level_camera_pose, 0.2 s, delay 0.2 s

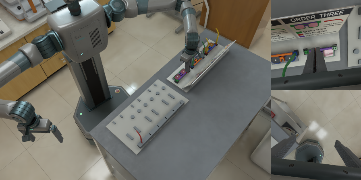R -490 1050 480, 0 100 0, -100 0 6, 128. L 255 1231 1022, 0 100 -1, -69 -1 -72, 4. Base. Camera 1316, -5 81 58, 100 7 0
R378762370500600500400500506128 L564808505500600499431499428004 B500500500

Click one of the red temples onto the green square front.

L569810516500600500430500428000
